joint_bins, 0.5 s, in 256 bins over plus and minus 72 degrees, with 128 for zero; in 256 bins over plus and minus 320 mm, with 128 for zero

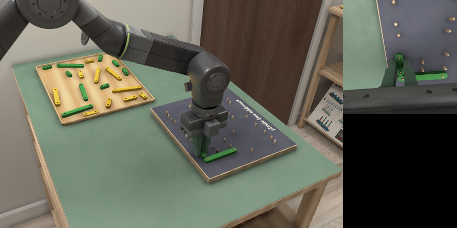R joints 45 62 51 0 67 -96, 488 -518 36, 0 0 -100, 78 -62 -1, 13. Torso joints 470. Base. Camera -186 -702 654, 75 30 -59, 39 -92 3

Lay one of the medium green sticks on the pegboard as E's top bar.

128 128 128 128 128 128 55 128 128 128 128
